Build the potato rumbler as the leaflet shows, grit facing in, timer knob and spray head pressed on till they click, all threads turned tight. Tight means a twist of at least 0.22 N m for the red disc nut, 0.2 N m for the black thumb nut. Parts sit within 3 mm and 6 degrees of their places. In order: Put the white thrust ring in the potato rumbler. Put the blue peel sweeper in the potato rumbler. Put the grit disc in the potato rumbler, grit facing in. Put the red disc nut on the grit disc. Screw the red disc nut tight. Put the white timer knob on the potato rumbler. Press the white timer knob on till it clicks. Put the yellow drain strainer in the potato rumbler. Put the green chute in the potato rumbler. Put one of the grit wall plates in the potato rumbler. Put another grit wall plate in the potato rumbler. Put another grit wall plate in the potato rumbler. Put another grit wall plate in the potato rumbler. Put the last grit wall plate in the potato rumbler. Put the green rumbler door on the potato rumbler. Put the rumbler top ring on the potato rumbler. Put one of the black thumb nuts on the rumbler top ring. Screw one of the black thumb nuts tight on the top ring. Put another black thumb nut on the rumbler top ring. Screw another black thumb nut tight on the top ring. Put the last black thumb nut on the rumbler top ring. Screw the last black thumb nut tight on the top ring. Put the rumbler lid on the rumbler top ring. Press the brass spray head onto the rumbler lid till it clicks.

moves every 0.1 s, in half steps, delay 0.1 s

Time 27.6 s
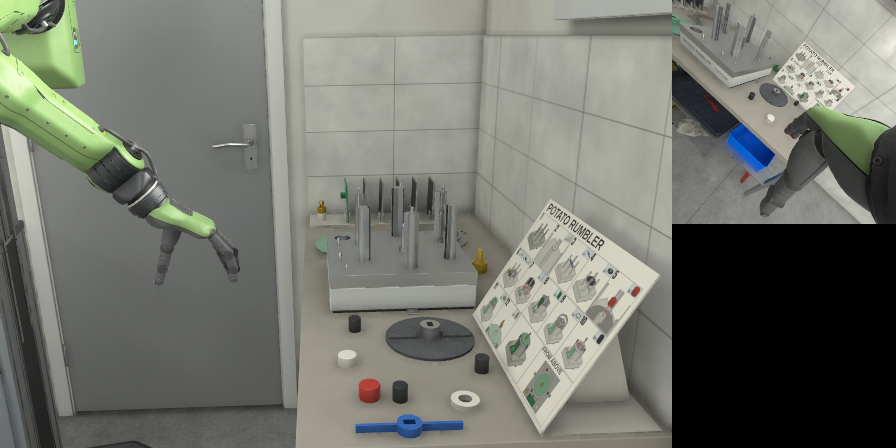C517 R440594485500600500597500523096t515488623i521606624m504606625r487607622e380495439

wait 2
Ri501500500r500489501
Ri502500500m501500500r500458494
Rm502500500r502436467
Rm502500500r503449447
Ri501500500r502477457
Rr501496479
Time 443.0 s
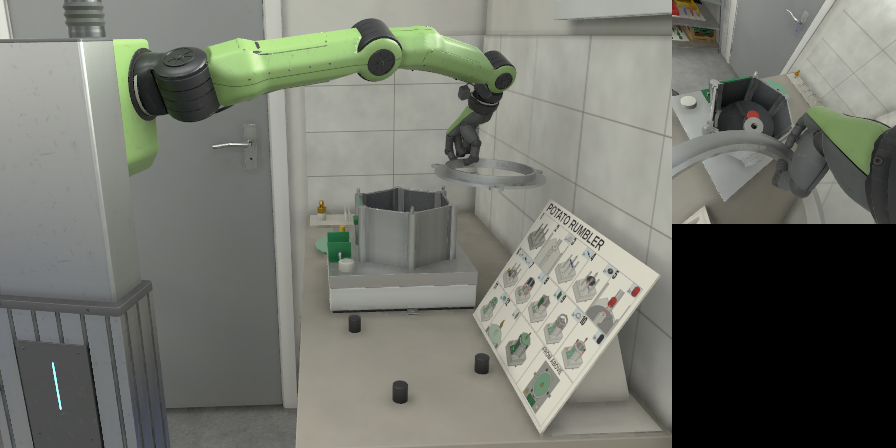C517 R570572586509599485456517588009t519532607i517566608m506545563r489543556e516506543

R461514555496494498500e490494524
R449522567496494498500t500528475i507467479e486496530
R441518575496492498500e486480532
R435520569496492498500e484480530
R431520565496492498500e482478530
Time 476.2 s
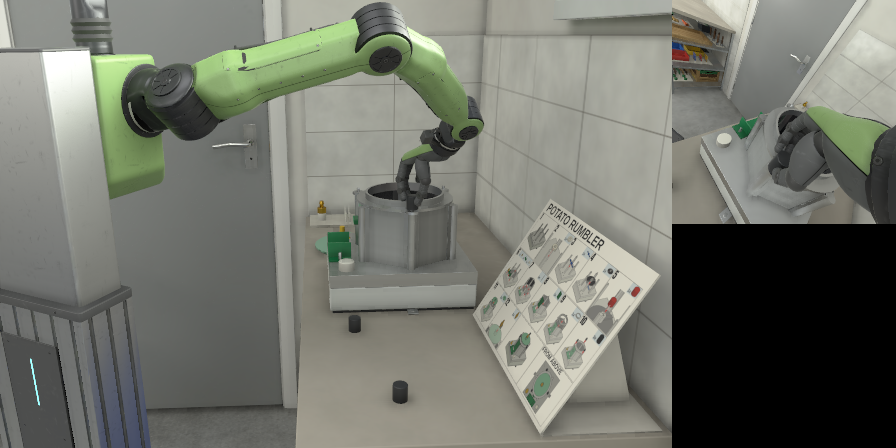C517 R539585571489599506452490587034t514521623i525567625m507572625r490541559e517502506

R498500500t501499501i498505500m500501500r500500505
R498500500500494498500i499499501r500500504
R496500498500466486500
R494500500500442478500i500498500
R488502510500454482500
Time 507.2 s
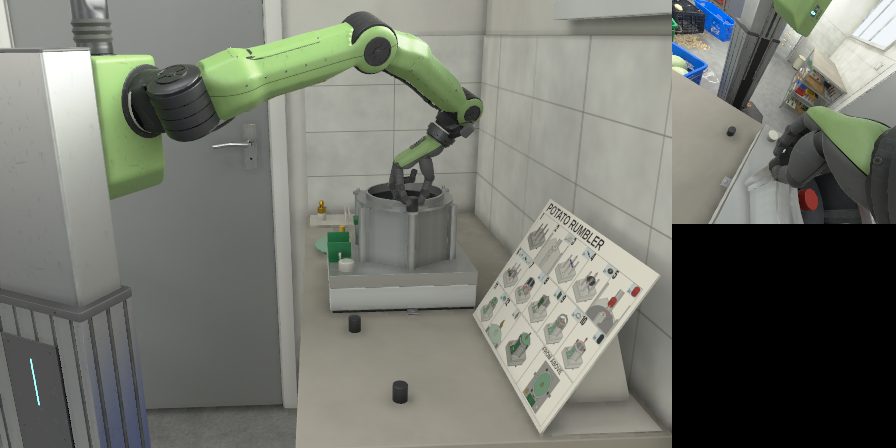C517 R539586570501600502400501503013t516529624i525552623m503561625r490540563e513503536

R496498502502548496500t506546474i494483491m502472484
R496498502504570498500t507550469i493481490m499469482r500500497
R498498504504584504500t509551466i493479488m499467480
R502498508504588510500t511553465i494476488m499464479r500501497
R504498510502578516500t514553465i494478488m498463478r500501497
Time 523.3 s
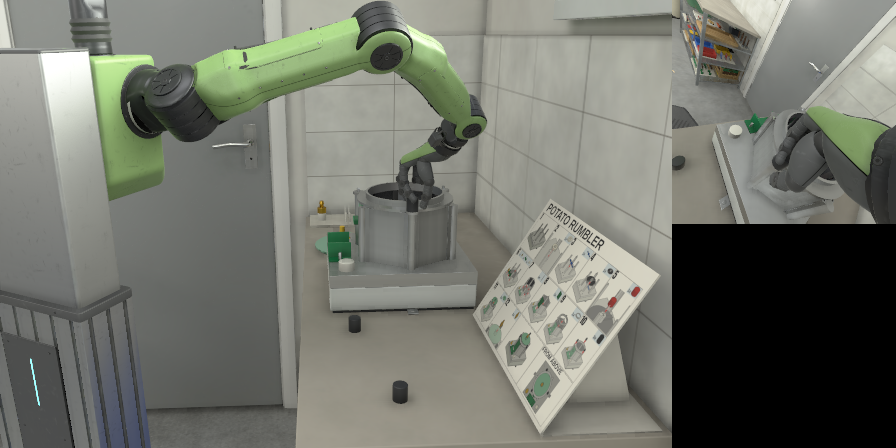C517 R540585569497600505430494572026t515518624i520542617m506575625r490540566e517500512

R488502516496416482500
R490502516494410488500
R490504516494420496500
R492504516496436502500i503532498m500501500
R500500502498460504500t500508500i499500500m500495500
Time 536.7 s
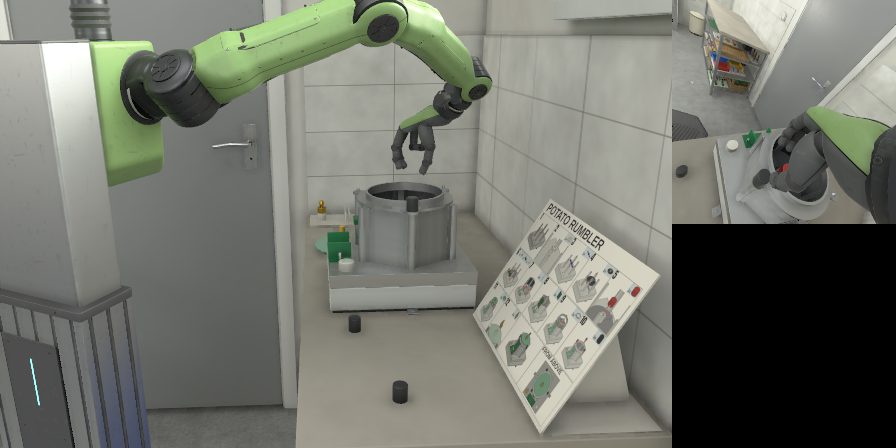C517 R539567571491600504429491570042t515519624i524576626m506575626r490540566e515491512

R478544478500498510500
R462572465500500516500
R449592455502500518500
R443602451504504518500
R443602451506510514500
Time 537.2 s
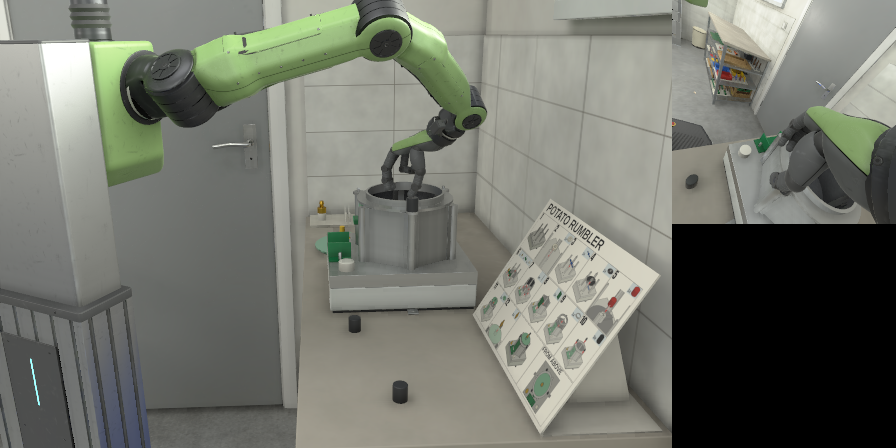C517 R530584563480598505430483569042t515519624i524576626m506575626r490540566e518501505

R445606453506516508500
R447608457506522502500
R449612459504528496500
R451612459502532490500
R451608457498536484500
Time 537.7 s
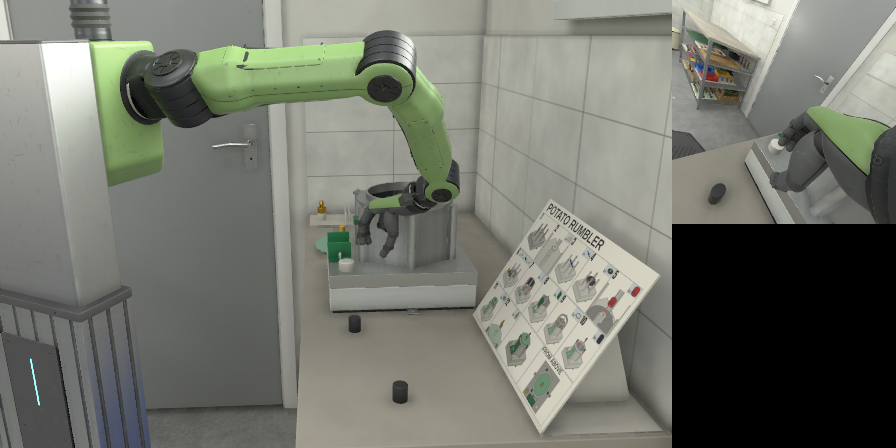C517 R517609553478597513443476578042t515519624i524576626m506575626r490540566e518514491

R451600455494536482500
R459576461492530484500
R472550470492522488500
R486524486494512492500
hold
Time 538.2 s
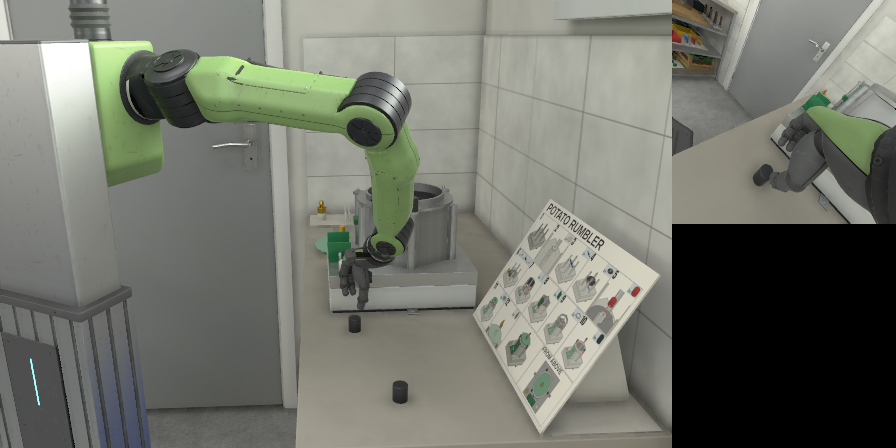C517 R506632542495599512465487593042t515519624i524576626m506575626r490540566e512528475

hold
hold
hold
hold
R504500498500498500500
R506500498500496500500
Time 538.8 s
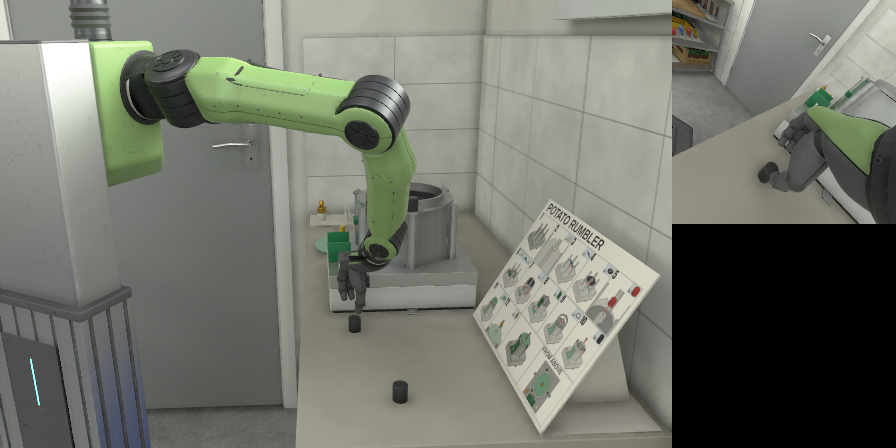C517 R506632542496599511466488593042t515519624i524576626m506575626r490540566e512528475

R504500498
hold
hold
hold
R500510500e500510500
R500526500e500528500
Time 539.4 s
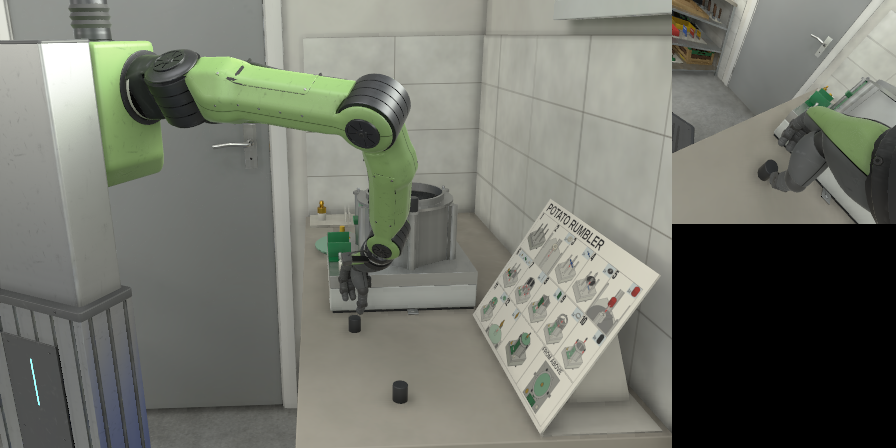C517 R507633541496599511464488593042t515519624i524576626m506575626r490540566e513528475

R500542502e500540498
R500546502e500546500
R500538502e500540500
R500522502e500522500
hold
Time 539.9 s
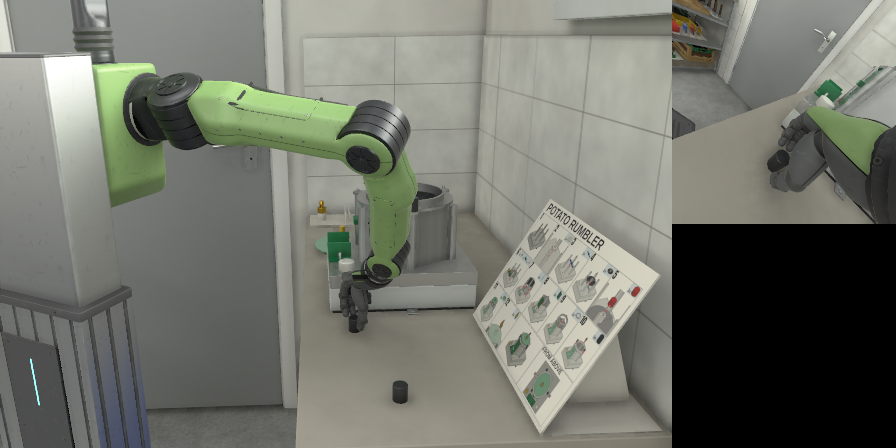C517 R507642541496599511464488593042t515519624i524576626m506575626r490540566e513538475

hold
Ri500499500m500499500
Rt500504501i500495500m500494500
Ri500495500
Rt500504500i500494500m500494500
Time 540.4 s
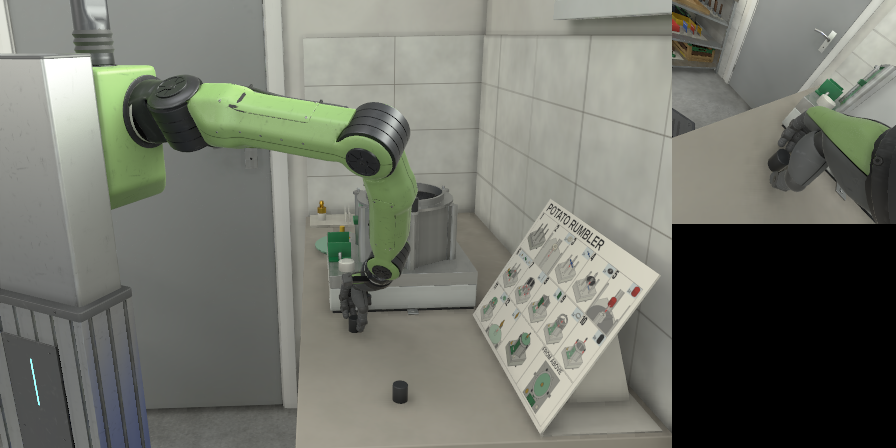C517 R507642541496599511464488593037t515520624i524573626m506572626r490540566e513537475

Rt500505500i500494500m500494500
Rt500505500i500494500m500494500
Ri500494500m500494500
Rt500505500i500494500m500494500
Rt500501500i500494500m500499500
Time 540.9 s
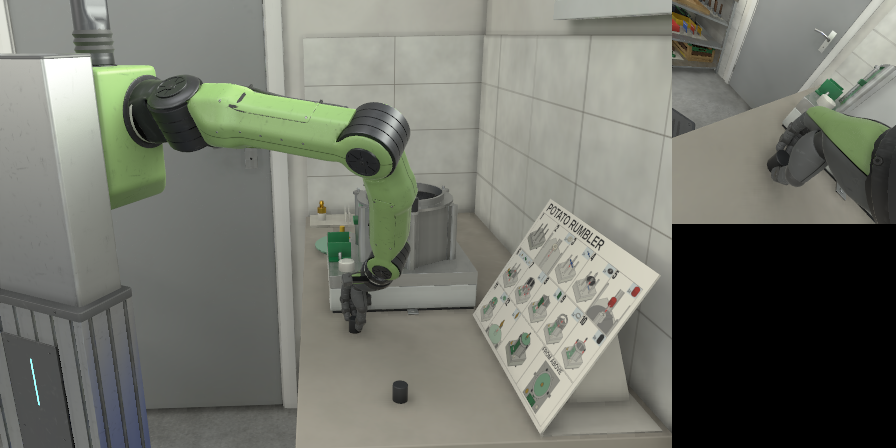C517 R507642541496599511464488593022t515526625i524563626m507563626r490540566e513538475

Rt500503499i500498499m500498499
Rt501512497i499496498m500494497r500500499
Rt502520494i498493497m499491496r500500497
hold
Rt501517495i499492498r500500497
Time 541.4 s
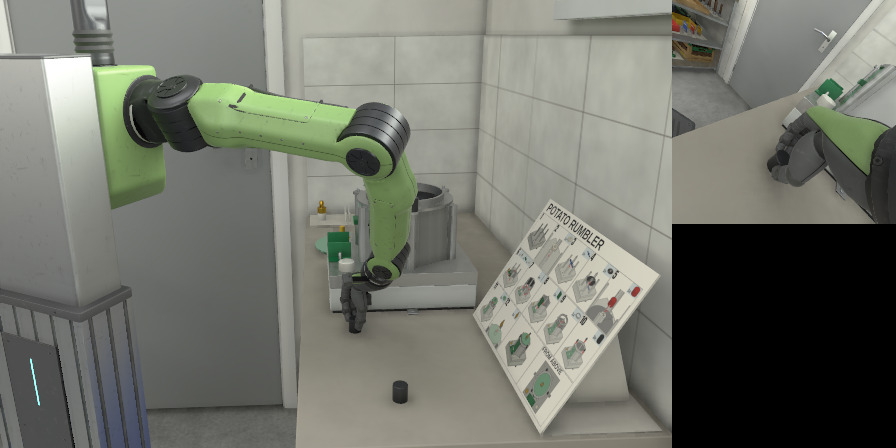C517 R507642541496599511464488593020t515528624i523562625m506562625r490540564e513538475

Rr500500497
Rt501517495i499491497m500491497
Rt501518495r500500497
Rr500501497
Rt501519494m500491496
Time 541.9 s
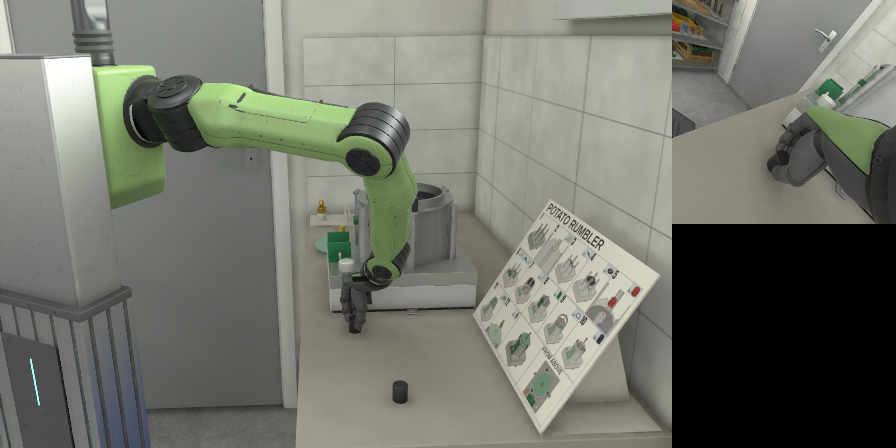C517 R507642541496599511464488593019t515528624i524562625m506562626r490540559e513538475

Ri498491497r500501498
Rt501520494r500501498
R500498500i499490497
Rt502521494i499490497m499490496r500501499
Rr500501499
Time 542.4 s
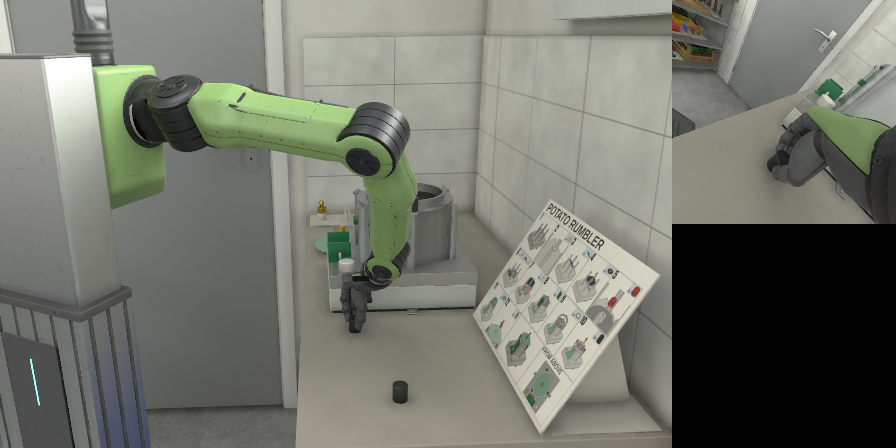C517 R507642541496599511464488593019t515528624i524562625m506562625r490542556e513537475

Rt502522493
R500498502500496500500i498489497
R500492502500484500500i498489496m500489495
R502484502500470500500t502523492
R502476502500454502500
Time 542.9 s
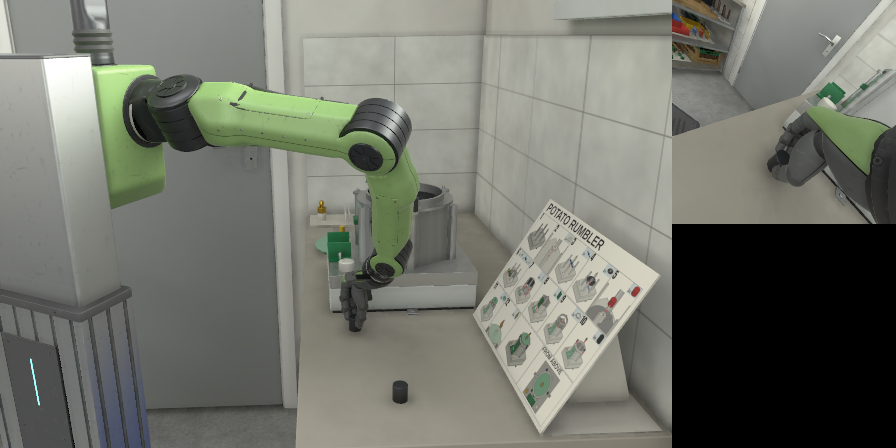C517 R507641541495599511454488588019t515528624i524562625m506562625r490543555e515535479

R502470502500440502500
R502468502500432500500
R502470502500436500500
R502476502498448502500
R502482502498462502500
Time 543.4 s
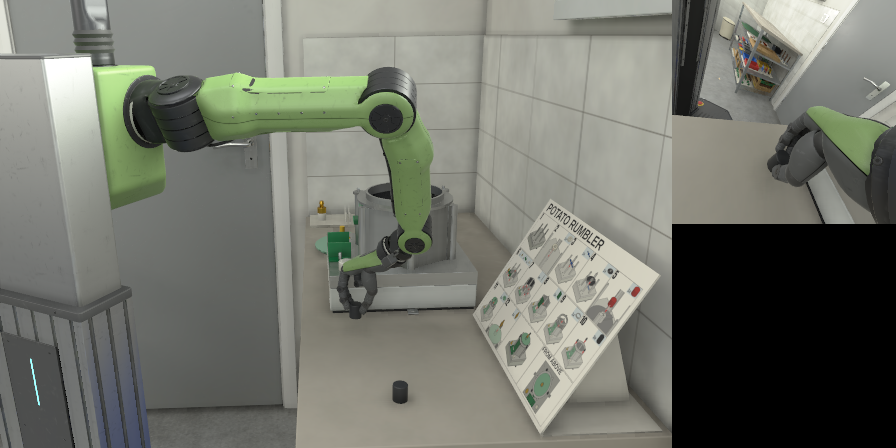C517 R508633542489599506416487552019t515528624i524562625m506562625r490543555e520525501

R500490500500480502500
hold
hold
R500500500
hold
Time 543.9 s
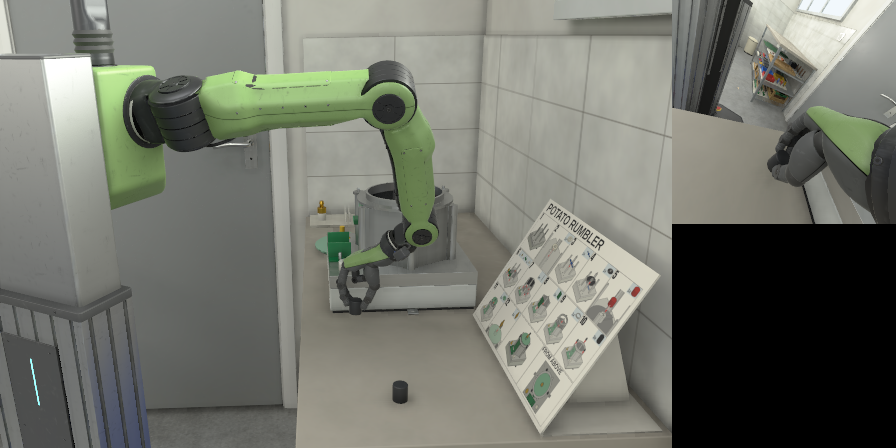C517 R508632542487599505412486544019t515528624i524562625m506562625r490543555e520524505

R500494502e500492502
R500482500e500482502
R500470500e500470500
R498460500e500462500
R498450500e500456500
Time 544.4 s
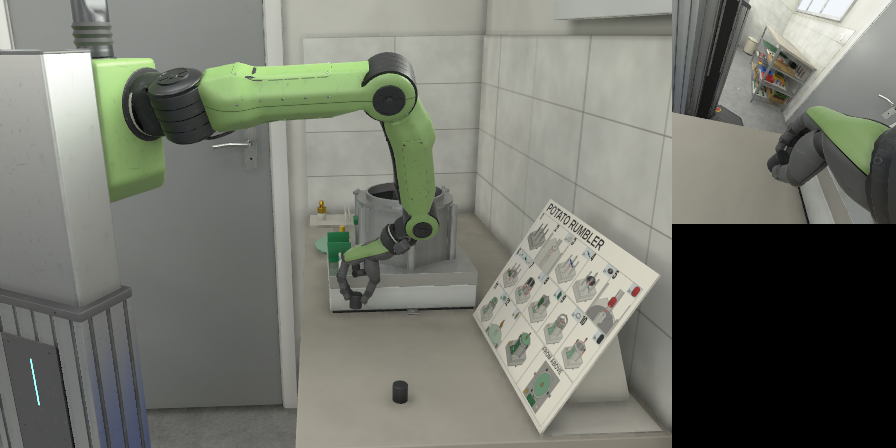C517 R508627542487599505412486545019t515528624i524562625m506562625r490543555e520518505

R498442498e500452500
R500444498e500454500
R500446498e500454500
R498450498e500454502
R498452498e500454502
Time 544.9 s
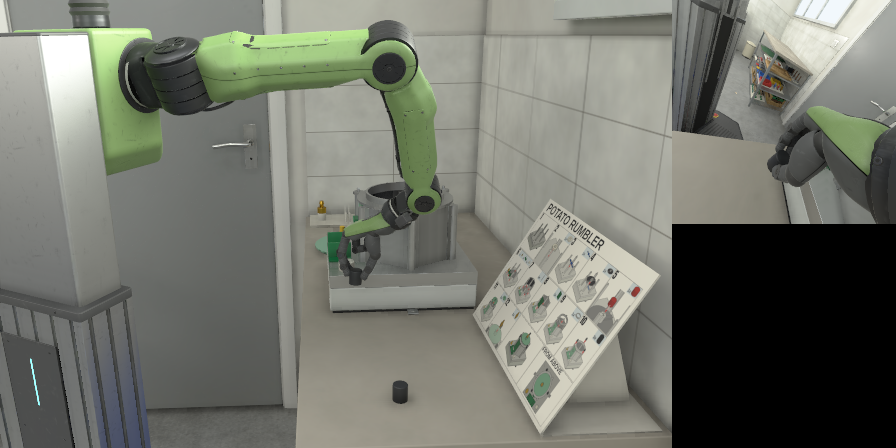C517 R508614542486599505412485545019t515528624i524562625m506562625r490543555e520508505

R498450498e500454502
R498448498e500454500
R498450498e500454500
R498450498e500454500
R498448498e500454500
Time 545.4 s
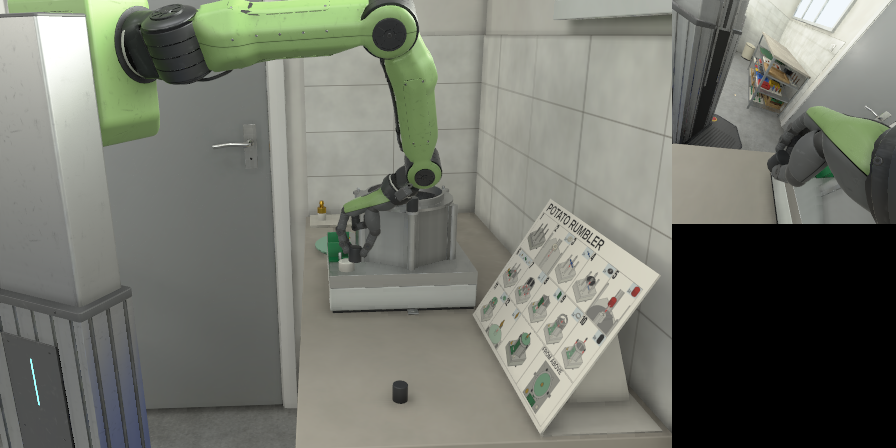C517 R508602542486599505412485545019t515528624i524562625m506562625r490543555e520496505

R498448498e500454500
R498450498e500454500
R498450496e500454500
R498448496e500454500
R500454498e500454502
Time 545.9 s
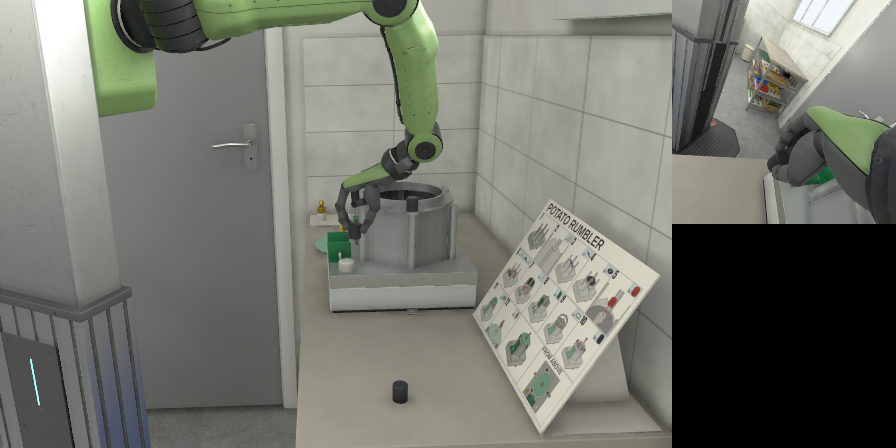C517 R508588542486599505412485544019t515528624i524562625m506562625r490543555e520481505

R500462498e500456502
R498474498e500470502
hold
hold
hold
